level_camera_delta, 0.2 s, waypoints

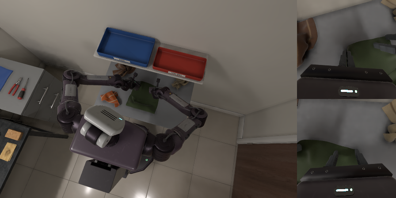R 66 1260 458, 4 87 49, 100 0 -8, 54. L -79 1243 502, 38 82 42, 74 -1 -67, 3. Base. Camera 2041, 0 96 28, 100 0 0

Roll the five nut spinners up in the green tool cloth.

R500505500500500500500 L501500500501500500501 B499500500
